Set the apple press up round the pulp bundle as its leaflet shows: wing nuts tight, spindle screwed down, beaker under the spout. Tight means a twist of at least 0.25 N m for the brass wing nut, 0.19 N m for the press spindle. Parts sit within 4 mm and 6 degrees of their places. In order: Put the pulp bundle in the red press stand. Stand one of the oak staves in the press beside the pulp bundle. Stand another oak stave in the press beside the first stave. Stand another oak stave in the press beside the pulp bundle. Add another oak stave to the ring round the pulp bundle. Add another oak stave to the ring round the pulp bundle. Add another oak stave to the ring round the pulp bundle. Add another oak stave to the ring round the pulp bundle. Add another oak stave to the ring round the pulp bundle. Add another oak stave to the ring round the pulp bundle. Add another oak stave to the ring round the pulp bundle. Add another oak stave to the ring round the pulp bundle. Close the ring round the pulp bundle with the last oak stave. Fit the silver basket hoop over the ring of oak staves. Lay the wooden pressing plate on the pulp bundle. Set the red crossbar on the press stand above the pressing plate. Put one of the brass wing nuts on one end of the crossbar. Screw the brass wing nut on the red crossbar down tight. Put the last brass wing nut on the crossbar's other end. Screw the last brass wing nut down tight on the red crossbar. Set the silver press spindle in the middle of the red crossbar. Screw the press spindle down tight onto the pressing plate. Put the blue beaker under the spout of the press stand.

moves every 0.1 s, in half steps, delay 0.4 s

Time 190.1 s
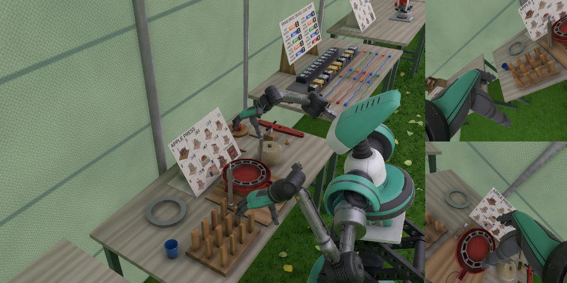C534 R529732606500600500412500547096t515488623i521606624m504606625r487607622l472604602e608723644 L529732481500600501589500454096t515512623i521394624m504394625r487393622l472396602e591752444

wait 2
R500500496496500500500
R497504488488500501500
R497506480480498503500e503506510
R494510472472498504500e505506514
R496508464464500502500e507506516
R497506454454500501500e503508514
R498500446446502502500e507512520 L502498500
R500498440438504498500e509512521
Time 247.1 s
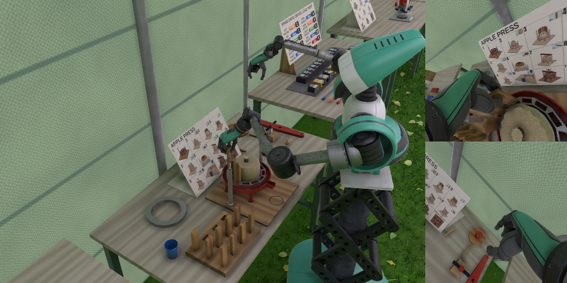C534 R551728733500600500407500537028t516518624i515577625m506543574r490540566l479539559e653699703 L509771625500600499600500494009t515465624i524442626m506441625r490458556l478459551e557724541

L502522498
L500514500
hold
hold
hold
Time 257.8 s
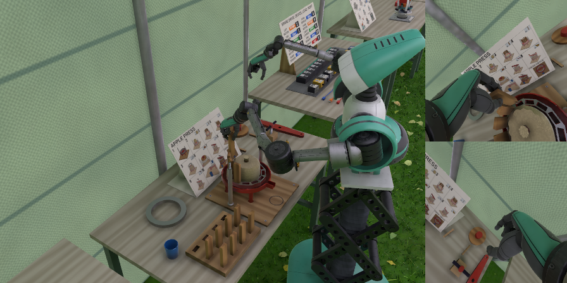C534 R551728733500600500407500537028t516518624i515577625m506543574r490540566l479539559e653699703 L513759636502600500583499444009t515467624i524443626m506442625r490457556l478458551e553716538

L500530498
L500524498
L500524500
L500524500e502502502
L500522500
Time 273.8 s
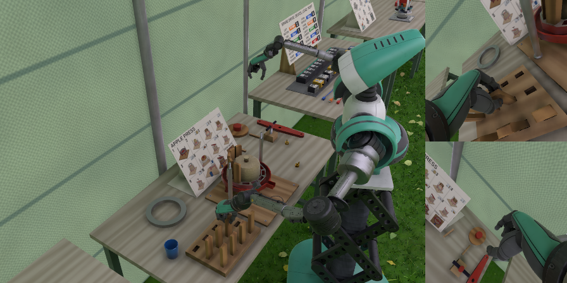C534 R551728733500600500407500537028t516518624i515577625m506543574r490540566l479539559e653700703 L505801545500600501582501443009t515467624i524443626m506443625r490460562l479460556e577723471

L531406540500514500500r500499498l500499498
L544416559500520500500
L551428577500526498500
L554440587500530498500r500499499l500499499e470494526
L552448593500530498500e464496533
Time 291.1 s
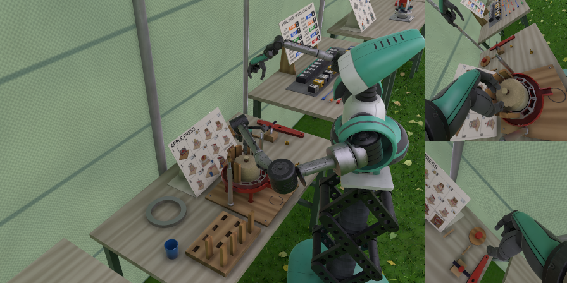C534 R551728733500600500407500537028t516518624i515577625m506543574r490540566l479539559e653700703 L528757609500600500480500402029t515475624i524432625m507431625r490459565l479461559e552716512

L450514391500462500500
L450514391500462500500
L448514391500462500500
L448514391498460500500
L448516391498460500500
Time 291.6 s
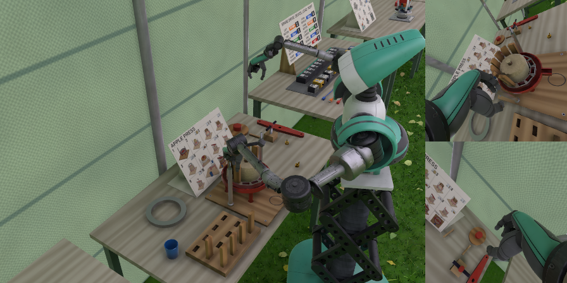C534 R551728733500600500407500537028t516518624i515577625m506543574r490540566l479539559e653700703 L516761585500600500510500401029t515475624i524432625m507431625r490460566l479461559e560716489

L448514391500460500500
L448516391500460500500e532484464
L450518391500462500500e528484470
L451522393498462500500e524488476
L453536397498462500500
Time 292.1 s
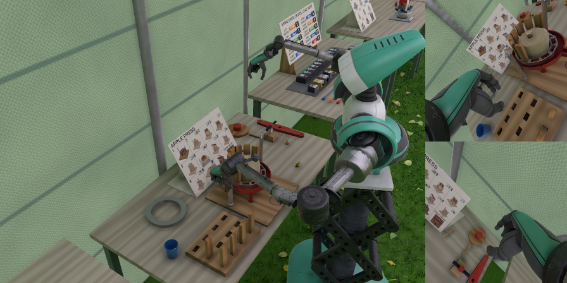C534 R551728733500600500407500537028t516518624i515577625m506543574r490540566l479539559e653700703 L502765555500600500546500411029t515475624i524432625m507431625r490460566l479461559e570714474

L455550405500464500500
L462572418500470502500
L470590438500478502500
L483602463498488500500
L493598484498494500500
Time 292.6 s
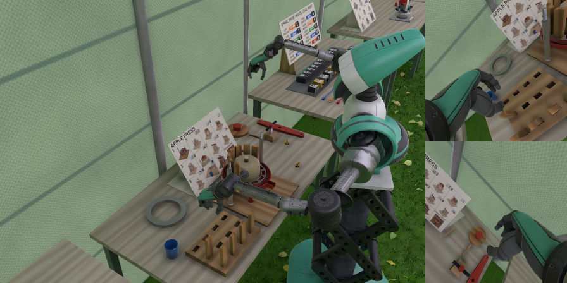C534 R551728733500600500407500537028t516518624i515577625m506543574r490540566l479539559e653699703 L490771528500600500573500431029t515475624i524432625m506431625r490460566l479461559e576711467

L498582498
L500562502
L500534500
L502514500
L500500500
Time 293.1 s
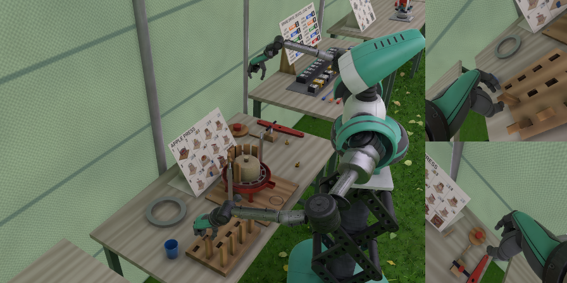C534 R551728733500600500407500537028t516518624i515577625m506543574r490540566l479539559e653699703 L484791517501600500582499442029t515475624i524432625m506431625r490460566l479461559e576718469

hold
hold
hold
Lt500499500i500502500m500502500
Lt500497500i500504500m500504500
hold
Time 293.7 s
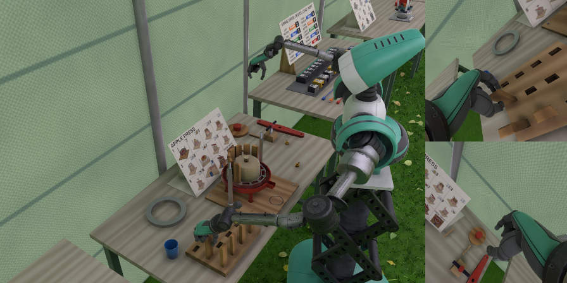C534 R551728733500600500407500537028t516518624i515577625m506543574r490540566l479539559e653699703 L484800517500600499582500442029t515475624i524432625m506431625r490460566l479461559e576722471

Lt500497500i500504500m500504500
Lt500497500i500504500m500504500
Li500504500m500504500
Lt500497500i500504500m500504500
Lt500497500i500504500m500504500
Lt500497500i500504500m500504500
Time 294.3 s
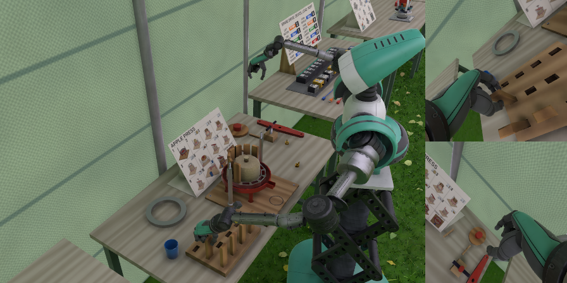C534 R551728733500600500407500537028t516518624i515577625m506543574r490540566l479539559e653699703 L484800517500600499582500442022t515472624i524436625m506435625r490460566l479461559e576722471

Lt500497500i500505500m500504500
Lt500501500i499500500m500502500
Lt500495499i499502499m500501499
Lt501488497i499504498m499503498r500500497l500500497
Lt502484495i499506497m499505497l501500497
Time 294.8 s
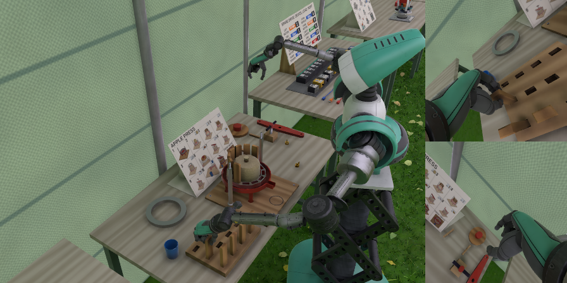C534 R551728733500600500407500537028t516518624i515577625m506543574r490540566l479539559e653699703 L484800517500600499582500442012t515469624i524442625m507442625r490460566l479461559e576722471

Li499506498r500500497
Lt501486496i499508498m500507498r500500497l501499498
L500496500t501487496m500507497l500500498
L500478500r500500497l500500498e499484492
L500454500r500500497l500500498
L502426504500498500500
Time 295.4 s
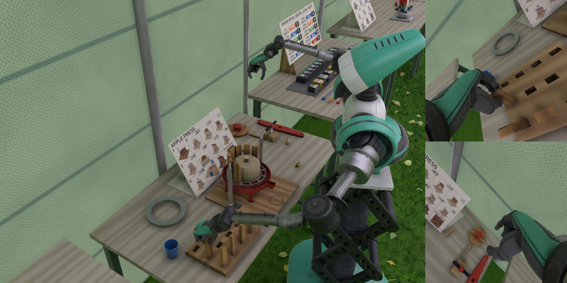C534 R551728733500600500407500537028t516518624i515577625m506543574r490540566l479539559e653699703 L484800517500600499582500442009t515467624i524442625m506442625r490460563l479461557e576722471

L509412513500496500500r500499497l500499498
L520406535500492500500
L534414558500486500500
L543426577500480500500r499499499l500499499
L548442589500476500500
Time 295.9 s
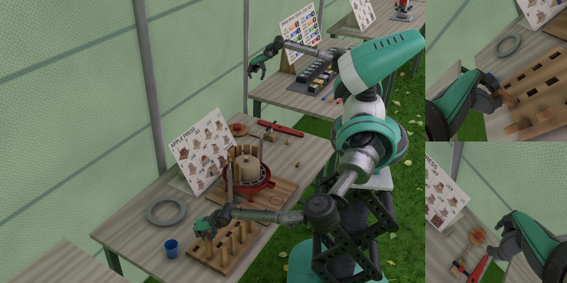C534 R551728733500600500407500537028t516518624i515577625m506543574r490540566l479539559e653700703 L484792517500600499582500443009t515467624i524443626m506443625r491460559l479460554e576718469

L553452595502476498500
L555458598502476498500i498507497r500498499
L555458598500474500500e468504528
L555460598500474500500
L555460598500474500500
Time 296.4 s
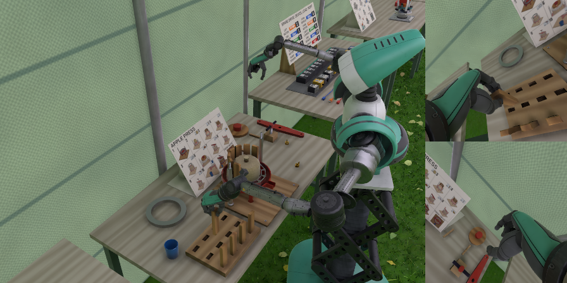C534 R551728733500600500407500537028t516518624i515577625m506543574r490540566l479539559e653700703 L493772532499600499589500454009t515467624i524443626m506443625r490459557l478459552e578712465

L555460598500474498500
L553458599500474498500
L553460597500474498500
L555460598500476500500e446506596
L555460598500476500500e449500606
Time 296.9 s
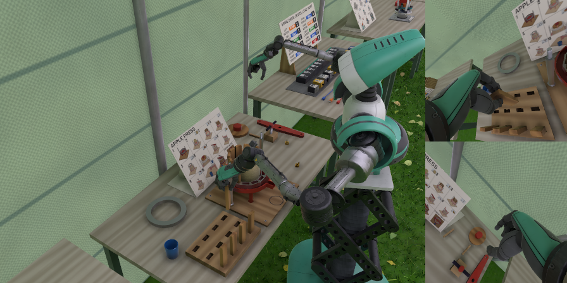C534 R551728733500600500407500537028t516518624i515577625m506543574r490540566l479539559e653700703 L506762556499600500597501475009t515467624i524443625m506443625r490457556l478458551e570714473

L555458598500474500500e454498615
L555462596500474498500e462494623
L555458598500476500500e468470622
L555458598500476500500e474440622
L555460596498474500500e482420620
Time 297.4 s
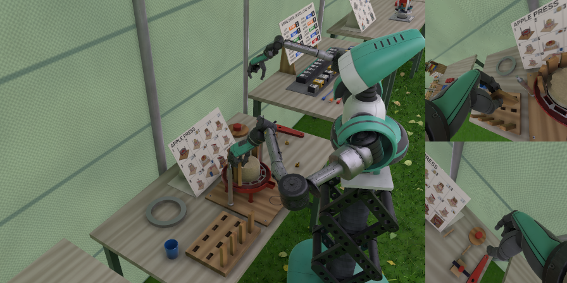C534 R551728733500600500407500537028t516518624i515577625m506543574r490540566l479539559e653699703 L520752581499600500600501496009t515467624i524443625m506443625r490457556l478458551e557717495

L555460596500474498500e496416623
L555460598500474500500e512416621
L555466598500476500500e528416620
L552488593500476500500e540426614
L548518583502478500500e545448599
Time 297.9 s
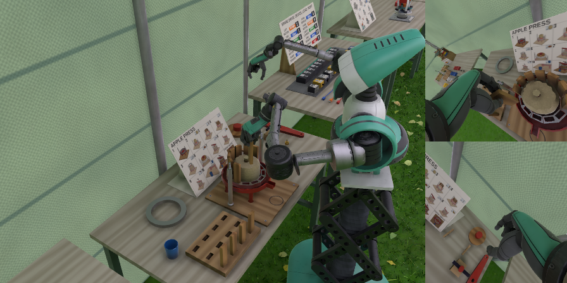C534 R551728733500600500407500537028t516518624i515577625m506543574r490540566l479539559e653699703 L534742605500600500598500519009t515467624i524443625m506443625r490457556l478458551e550707525

L532558556502486500500e533494570
L514582529502494500500e514538533
L503584508
L500566500
L500536498500500500500
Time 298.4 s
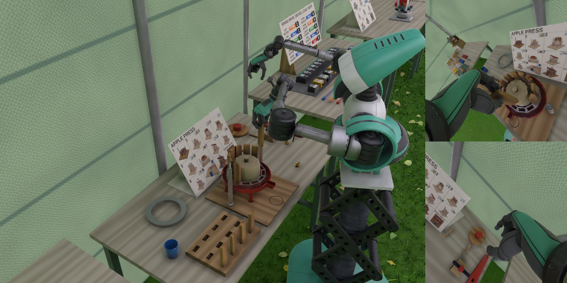C534 R551729733500600500407500537028t516518624i515577625m506543574r490540566l479539559e653699703 L547738628499600500592501540009t515467624i524443625m506443625r490457556l478458551e557689554

hold
hold
hold
hold
L496510494502500500500
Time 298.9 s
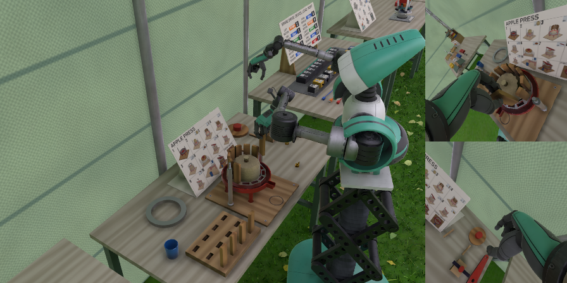C534 R551728733500600500407500537028t516518624i515577625m506543574r490540566l479539559e653700703 L549755632500600500591500542009t515467624i524443625m506443625r490457556l478458551e559697559

L493526490
L493550492502500500500e497542492
L498566498e504566496
L502570500e508572497
L502560500e508558495
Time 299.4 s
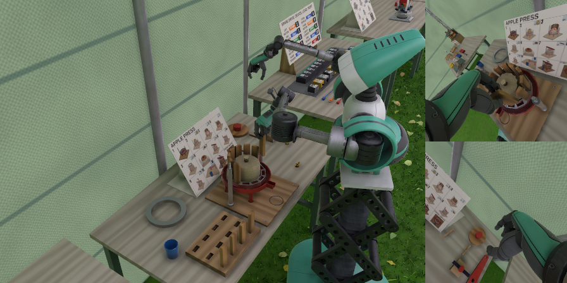C534 R551728733500600500407500537028t516518624i515577625m506543574r490540566l479539559e653700703 L549755632499600500591500542009t515467624i524443625m506443625r490457556l478458551e559697559

L500542500e508544497
L500528500e508532497
L502522500
L502524500
L500524500
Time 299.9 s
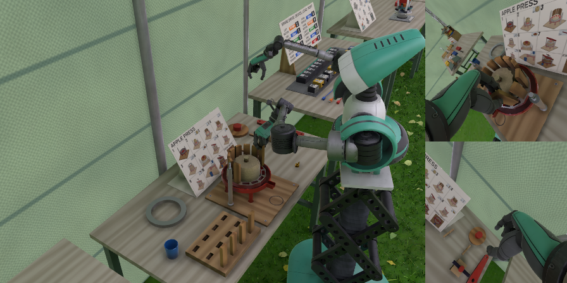C534 R551728733500600500407500537028t516518624i515577625m506543574r490540566l479539559e653699703 L548770631500600501591500542009t515467624i524443625m506443625r490457556l478458551e560710558

L500522500e504520498
L500514500
hold
hold
hold
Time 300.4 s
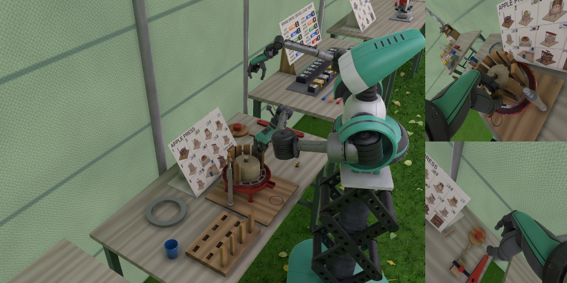C534 R551728733500600500407500537028t516518624i515577625m506543574r490540566l479539559e653699703 L548777631500600501591500542009t515467624i524443625m506443625r490457556l478458551e561716558

hold
Lt500493498i499503499m500503499
L500502500t500499500i500501500m500501500
Lt500501500i500499500m500499500
L502500498t500501500i500498500m500498500
L500498498t500502500i500497500m500497500
L500494500t500502500i500497500m500497500
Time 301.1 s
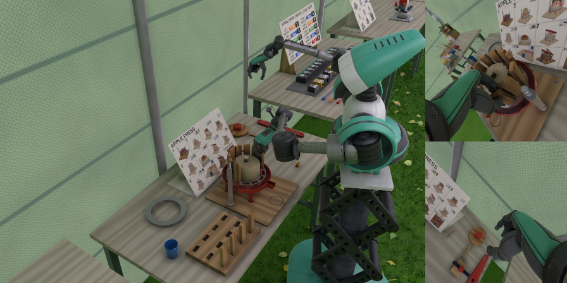C534 R551728733500600500407500537028t516518624i515577625m506543574r490540566l479539559e653700703 L548779631500600501591500542010t515468624i523443625m506443625r490457556l478458551e562718558

L500474500t500507500i500491500m500492500r500502504l500501502
L500450498t500504500r500501504l501503503
L497422492500504500500m500494500r500502507l500502505
L495410478500508500500l500501503
L488426449500518500500r500500503l500500502e462458438
L480456419500528500500r500500502l501500502e453450405
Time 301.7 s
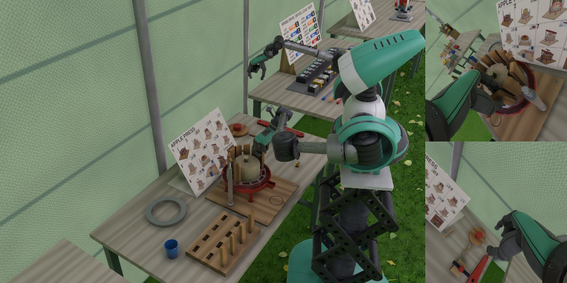C534 R551728733500600500407500537028t516518624i515577625m506543574r490540566l479539559e653700703 L548778631500600501591500542017t515471624i524439625m506439625r490457556l478458551e561718557

L475488399500536500500r500500502e455456377
L475510391498538498500e467472366
L476524389498540498500r500500502l500500502e482488361
L477526391498540498500e496492356
L479526393500538500500e512500353
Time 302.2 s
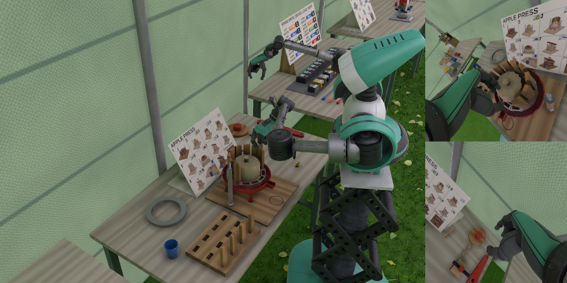C534 R551728733500600500407500537028t516518624i515577625m506543574r490540566l479539559e653699703 L547761625499600501594500534027t515474624i524432625m507432625r490459563l478461556e554708546

L479528393500538500500e528504352
L477528393500538500500e544502351
L475526391500540500500e560494358
L477528391500540500500e573490367
L477528393500538500500e582488378
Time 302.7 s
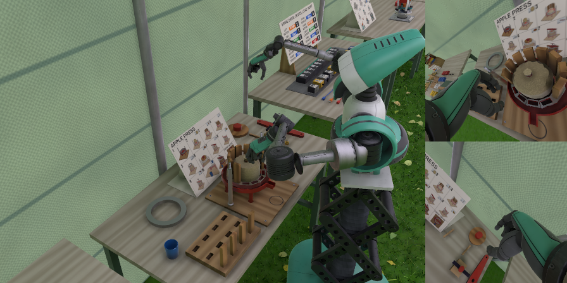C534 R551728733500600500407500537028t516518624i515577625m506543574r490540566l479539559e653700703 L540765596500600501600500498027t515474624i524432625m506432625r490459566l479461559e550704511

L477536395500538500500e585488398
L477546401500536500500e584496414
L480566417500530500500e564506443
L486584435500524500500e538514471
L491592463500514500500
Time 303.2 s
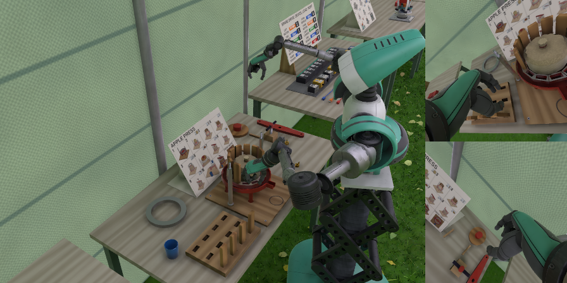C534 R551728733500600500407500537028t516518624i515577625m506543574r490540566l479539559e653700703 L534771572500600501595500467027t515474624i524432625m506432625r490459566l479461559e565703476

L495588484500506500500
L500574498
L500556500
L502530500
L500510500
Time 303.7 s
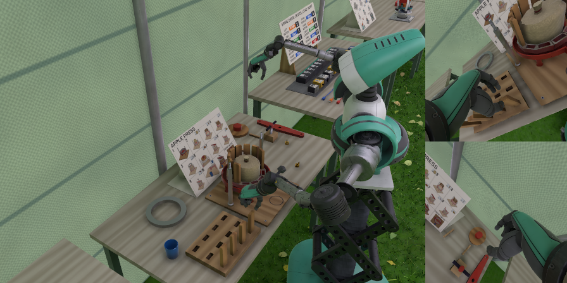C534 R551728733500600500407500537028t516518624i515577625m506543574r490540566l479539559e653699703 L529789550500600500582500443027t515474624i524432625m506432625r490459566l479461560e578705464

L500500500
hold
hold
Lt500495500i500505500m500505500
hold
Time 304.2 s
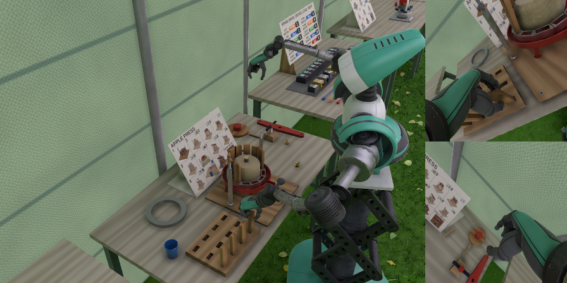C534 R551728733500600500407500537028t516518624i515577625m506543574r490540566l479539559e653699703 L529801550500600500582500443027t515474624i524432625m506432625r490459566l479461560e576709467

Lt500495500i500505500
Lt500496500i500505500m500505500
Lt500496500i500505500
Lt500496500i500505500m500505500
Lt500496500i500506500m500505500
Lt500499500i500501500m500501500
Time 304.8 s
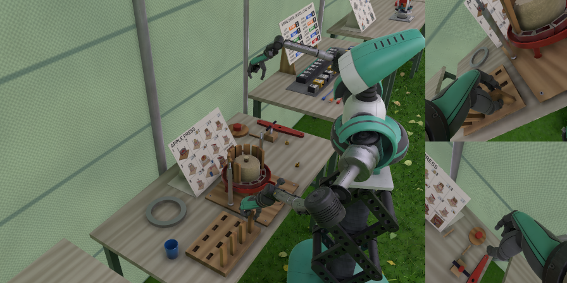C534 R551728733500600500407500537028t516518624i515577625m506543574r490540566l479539559e653699703 L529801550500600500582500443017t515469624i524437625m506437625r490459566l479461560e576710467

Lt501493498i499503499m500502499r500500499l500500499
Lt501487495i499505497m499504497r500500497l500500497
Lt502483494i499508497m499506497l501500497
Lt501485495r500500497
Lm500507497r500500497l501499498
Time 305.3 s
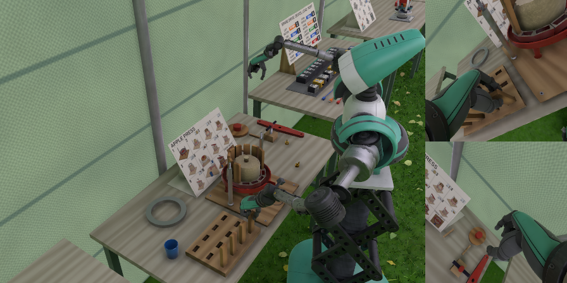C534 R551728733500600500407500537028t516518624i515577625m506543574r490540566l479539559e653699703 L529801550500600500582500443012t515468625i524442626m507441626r490459566l479461559e576709467

Li498508497l501499498
L500488500t502485495r500500497l500500498
L500466500r500500497l500500498
L500440502
L500420504r500499497l500499498
